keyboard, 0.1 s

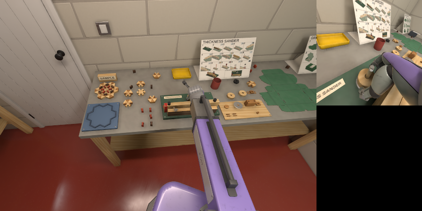R 233 763 662, -24 93 28, 81 4 58, 40, tips 15 7 122, 15 88 122, 6 37 86, -8 32 78, -19 32 70. Base. Camera 828, 0 80 60, 100 0 0

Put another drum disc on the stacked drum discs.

> r22
